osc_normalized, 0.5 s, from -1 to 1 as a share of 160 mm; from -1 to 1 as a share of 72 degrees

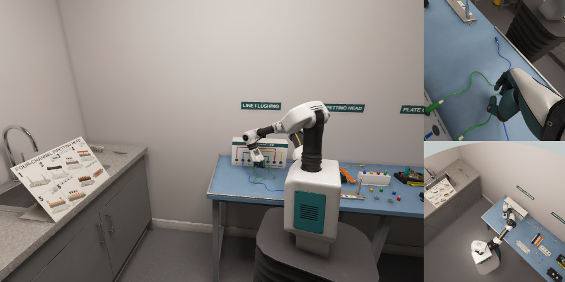R 324 -568 78, -3 -34 -94, -70 68 -22, 6, tips 18 32 106, 18 62 108, 6 44 74, -10 40 66, -21 39 59. Base. Camera 30 761 746, 42 -84 -34, -90 -44 0

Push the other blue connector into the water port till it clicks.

[0.002, 0.001, 0.000, 0.000, 0.000, 0.000, 0.87, 0.000, 0.000, 0.000, 0.000, 0.000, 0.000, 0.000, 0.000, 0.000, 0.000, 0.000, 0.000, 0.000, 0.000, 0.000, 0.695, 0.466, -0.217]
